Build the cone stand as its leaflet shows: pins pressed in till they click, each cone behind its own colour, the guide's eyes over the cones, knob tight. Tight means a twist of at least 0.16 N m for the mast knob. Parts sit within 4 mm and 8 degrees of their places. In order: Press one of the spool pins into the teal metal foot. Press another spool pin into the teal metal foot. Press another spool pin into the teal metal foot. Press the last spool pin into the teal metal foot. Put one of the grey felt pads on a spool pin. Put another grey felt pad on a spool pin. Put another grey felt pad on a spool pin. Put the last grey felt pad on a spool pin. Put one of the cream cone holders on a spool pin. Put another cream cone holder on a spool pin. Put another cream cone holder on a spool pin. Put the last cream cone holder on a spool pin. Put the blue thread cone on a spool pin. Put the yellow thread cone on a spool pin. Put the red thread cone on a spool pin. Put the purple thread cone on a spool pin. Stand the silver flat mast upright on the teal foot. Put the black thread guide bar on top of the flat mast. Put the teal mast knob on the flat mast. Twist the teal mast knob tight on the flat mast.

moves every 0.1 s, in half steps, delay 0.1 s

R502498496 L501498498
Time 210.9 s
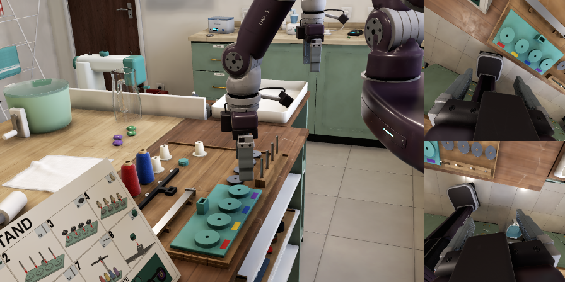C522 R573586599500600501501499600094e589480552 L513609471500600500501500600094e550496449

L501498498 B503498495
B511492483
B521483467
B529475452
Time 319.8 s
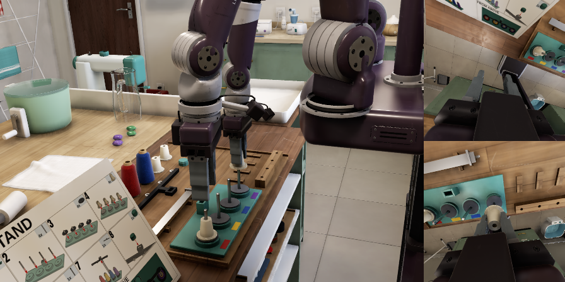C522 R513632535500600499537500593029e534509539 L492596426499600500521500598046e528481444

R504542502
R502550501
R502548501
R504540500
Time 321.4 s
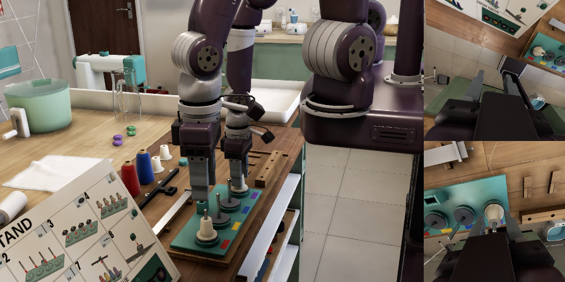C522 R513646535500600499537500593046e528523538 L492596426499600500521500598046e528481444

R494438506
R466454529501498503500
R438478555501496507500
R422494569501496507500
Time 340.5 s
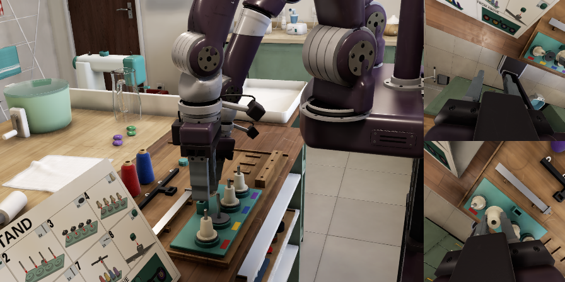C522 R492629495478597489454500589028e541518521 L492597426499600500521500598046e526480443

hold
R502500501
hold
R502498501
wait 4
R501498503
hold
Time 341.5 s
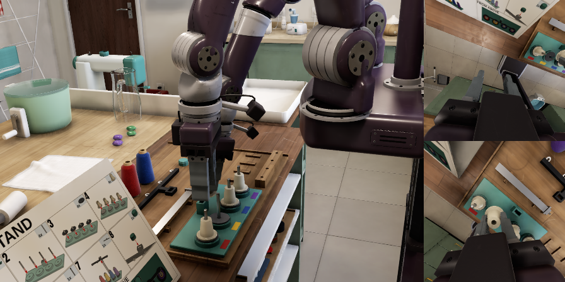C522 R492629495478597489454500589028e541518521 L492596426499600500521500598046e526480444

hold
R504498502
hold
R509500505
R520500509
R527500513
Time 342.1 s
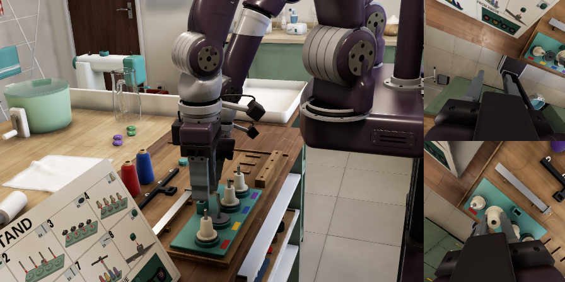C522 R492630495478597489454500589028e541518521 L492597426499600500521500598046e526480444

R529500513
R526502512501500498500
R516500509
R509502505
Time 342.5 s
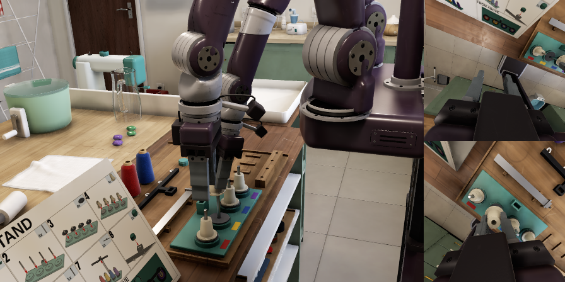C522 R498630498478597489454500589028e543516522 L492596426499600500521500598046e526480443

R505504503
R504506502
R502508501
R502516501
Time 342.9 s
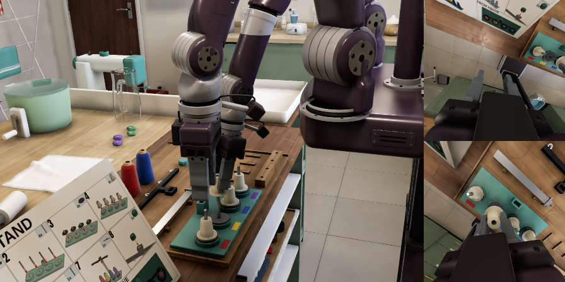C522 R499631498479597489454500589028e543517522 L492597426499600500521500598046e526480443

R504524502
R504534502
R502546501
R504550502e491546495 Le496500498
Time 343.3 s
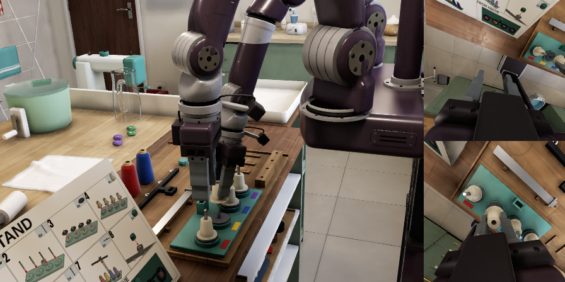C522 R499637498479597489454500589028e541521521 L492596426499600500521500598046e526480444

R504544502e495542497 Le495500497
R504534502
R504524502
R504514502
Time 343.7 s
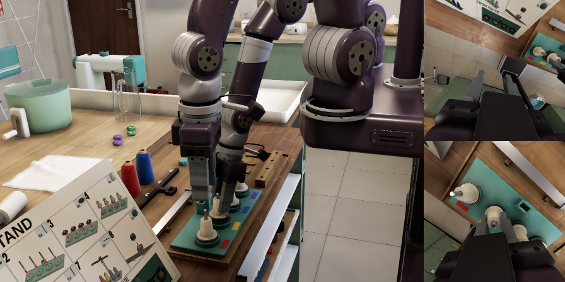C522 R499647498479597489454500589028e539530520 L492597426499600500521500598046e525479443

hold
hold
R504500502500500500534
hold
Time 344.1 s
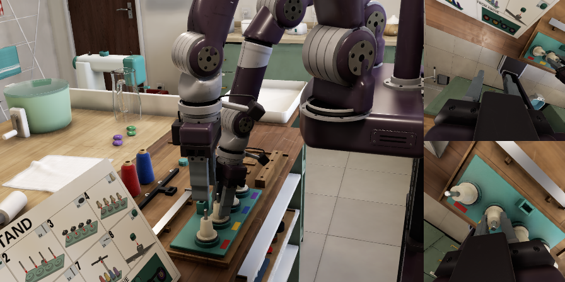C522 R499649498478597489454500589028e539532520 L492597426499600500521500598046e526479443

hold
hold
R500494500
R500478500
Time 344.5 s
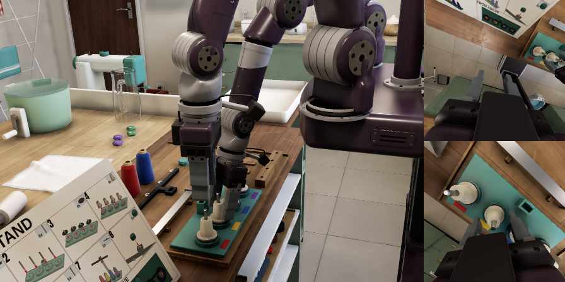C522 R499649498479597489454500589062e539532520 L492596426499600500521500598046e526479443

R502460501
R504446502
R499436506
R481436526501506498500
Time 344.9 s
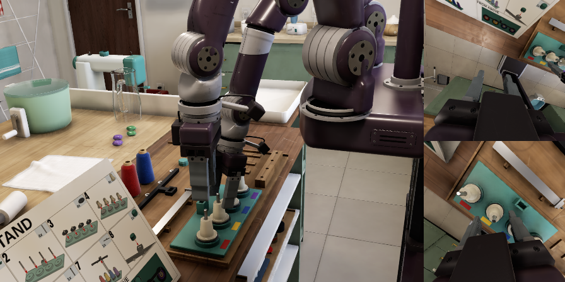C522 R499640499478597489454500589062e541525520 L492597426499600500521500598046e525479443

R462444550502514496500
R447462569502518496500
R438478580502520496500
R434486587502522496500
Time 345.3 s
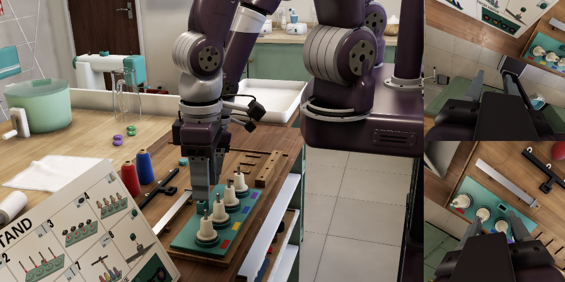C522 R489629510479597492463500593062e540517527 L492596426499600500521500598046e525479443

R434490587504522497500
R435490586504522497500
R437490587502522496500
R437490587502522496500
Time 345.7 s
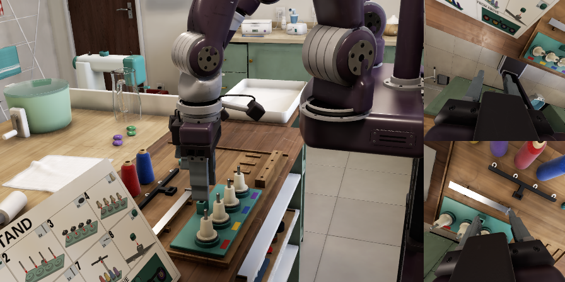C522 R474627528481598496479500598062e532520537 L492597426499600500521500598046e526479443

R437490587501522498500
R438490585501522498500
R435488586501522498500
R435490586501522498500
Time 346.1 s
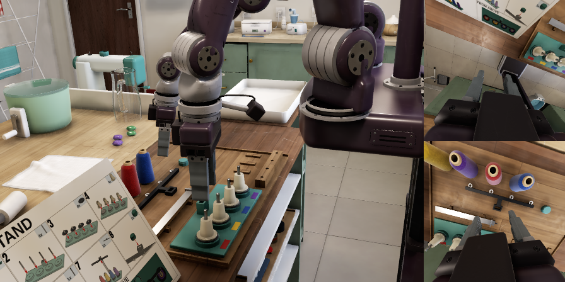C522 R460625546484599499495500600062e525525546 L492596426499600500521500598046e526479443

R439494583501522498500
R446502575501520498500
R455510562501516498500e470560529
R476520537502510501500
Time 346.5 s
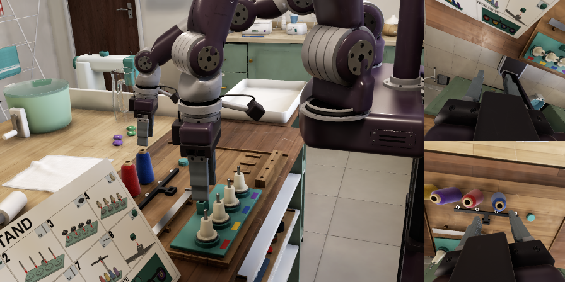C522 R446624563487599501510501599062e517538555 L492596426499600500521500598046e526479443

R495524513e495518504 Le504506502
R503518504
R504508502
R501502503
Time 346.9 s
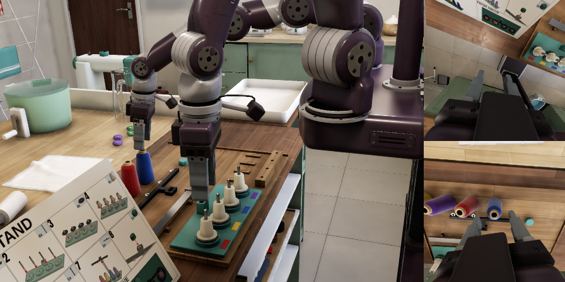C522 R444629566486599502513500599062e514543557 L492596426499600500521500598046e526480444

hold
hold
hold
R504498500
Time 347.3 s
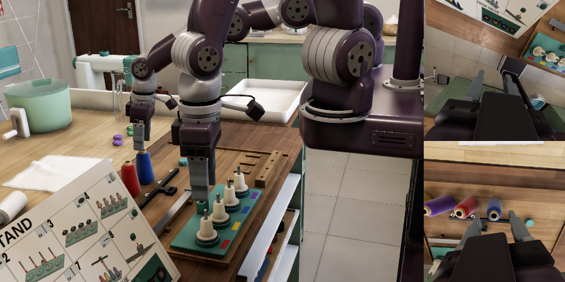C522 R444629566486599502513500599062e514544557 L492597426499600500521500598046e526480444

hold
hold
hold
R503516499
R504536497498500499500e493528501 Le496500498
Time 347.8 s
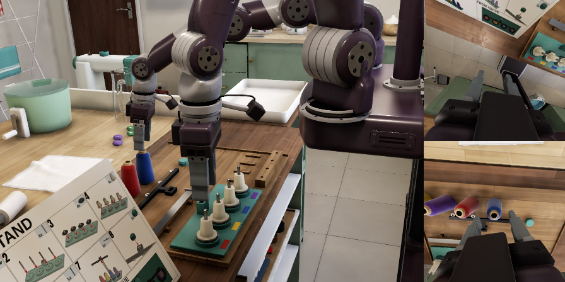C522 R444629566486599502513500599062e514544557 L492596426499600500521500598046e526480444

R504548497
R504552500
R504544502
R504530502
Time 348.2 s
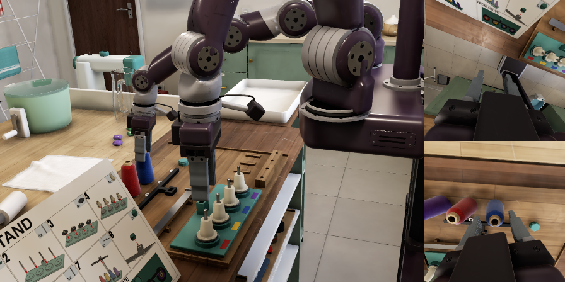C522 R444639565487599501513500599062e513553557 L492597426499600500521500598046e526480443

R504514500
hold
hold
hold
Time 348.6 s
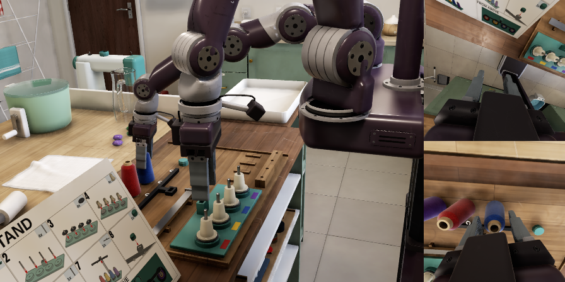C522 R444644565487599501513500599062e514557557 L492596426499600500521500598046e526480443

R502498501500500500460
R504498502500500500460
R504498502500500500460
R503498499500500500490
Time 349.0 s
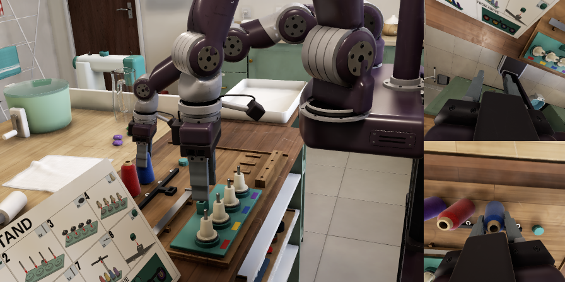C522 R444644565487599501513500599042e514557557 L492596426499600500521500598046e526480443

R502496501500500500490
R502480501499500502490
R504462502
R504456500
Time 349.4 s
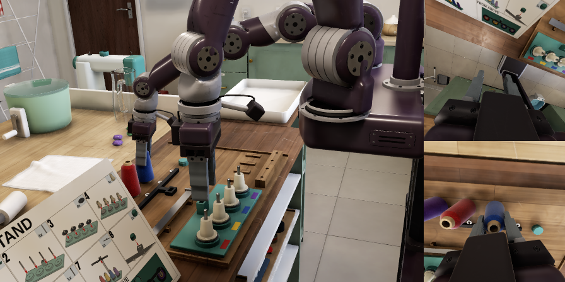C522 R444641565486599501513501599042e514556557 L492597426499600500521500598046e526480443

R504462500
R504476502
hold
hold
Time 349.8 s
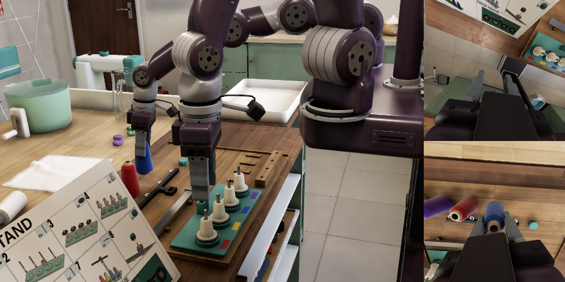C522 R444635565486599501513501599042e513548557 L492597426499600500521500598046e526480443

hold
R516490488502498501500
R532484474502494501500
R550478461501488498500
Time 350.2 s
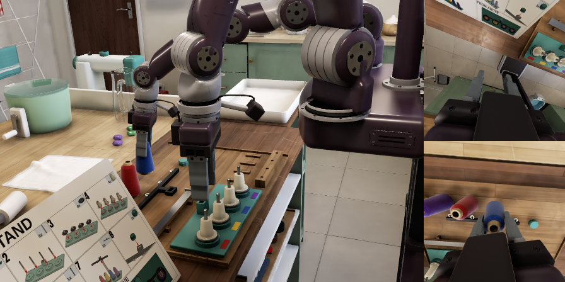C522 R446634564486599502512500599042e514545557 L492597426499600500521500598046e526480443

R565474451499486497500
R573470444499486497500
R580468441499484497500
R581468439499482497500
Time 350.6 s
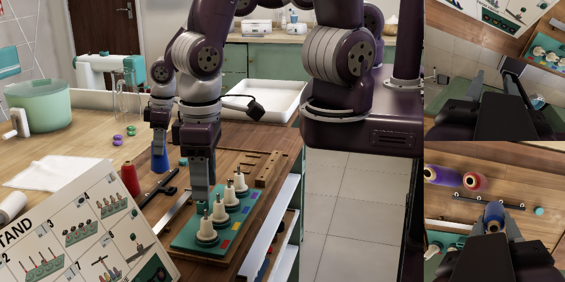C522 R460629552486599501502499600042e518528551 L492597426499600500521500598046e526480443

R582468437499482497500
R582468437499482497500
R580468436499482497500
R580468436499482497500
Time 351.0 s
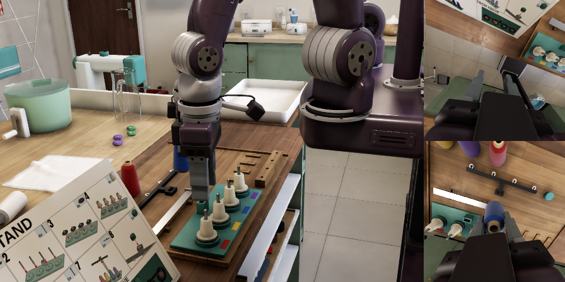C522 R478622539486599499488499599042e527513544 L492597426499600500521500598046e526480443

R580468436499482497500
R579470438499484497500
R581472439499484497500
R573478444498484499500
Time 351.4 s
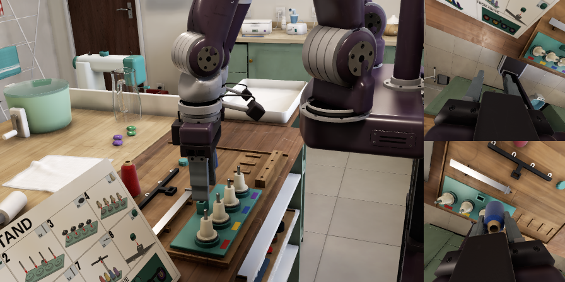C522 R495616525487599498475499597042e537502536 L492597426499600500521500598046e526480443

R559488455496486498500
R538502473497492496500
R517514489499496497500
R505514496
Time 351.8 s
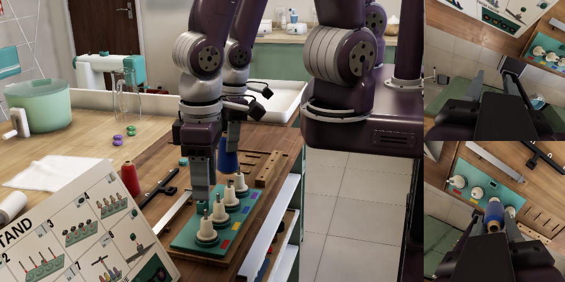C522 R506615517488599496467500595042e543497531 L492596426499600500521500598046e526480443

R503508499
R502502501
hold
hold
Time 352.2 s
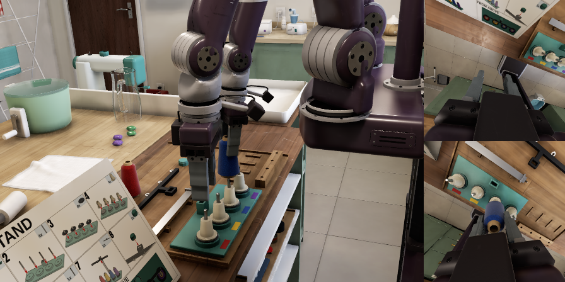C522 R506617517489599496467500594042e542499530 L492597426499600500521500598046e526480443

hold
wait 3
R504518502
R504538502499500502500
R504552502
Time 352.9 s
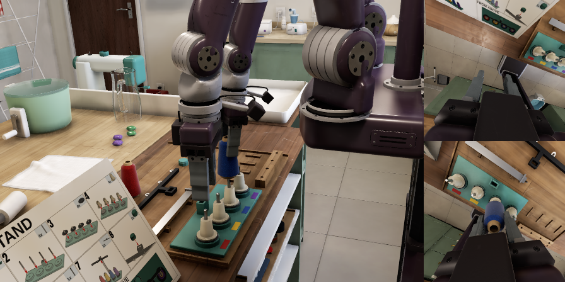C522 R506618517489599496467500594042e541500530 L492596426499600500521500598046e526480443

R504558502
R502554501
R504544502
R504532502
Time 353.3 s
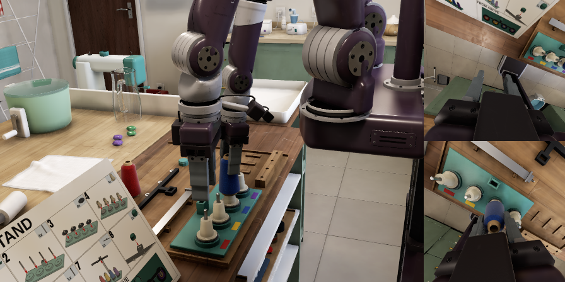C522 R506631517488599495467501594042e536510528 L492597426499600500521500598046e526480443

R504522502
R506510501
R504502500
hold
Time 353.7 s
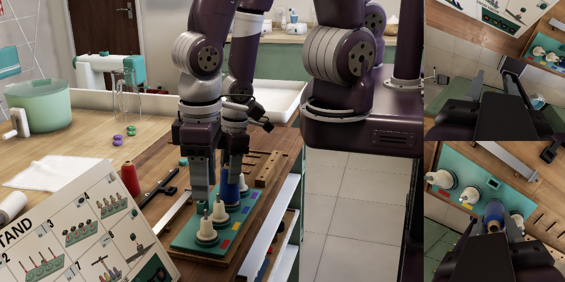C522 R506636517488599495467500594042e534514527 L492596426499600500521500598046e526480443

hold
R504502502500500500520 L497482505500500500516
R504500502 L490470515
R502482501 L473474538
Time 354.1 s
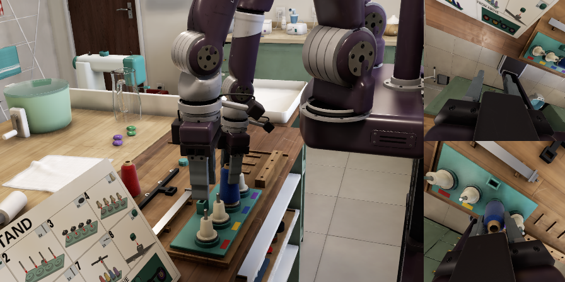C522 R506636517488599495467500594050e534514527 L491595426499600500521500598048e526479444

R502460501 L454484559501502503500
R502448501 L443492571500504504500
R503440504 L435496578500504504500
R509436516501504498500 L431496581502504505500
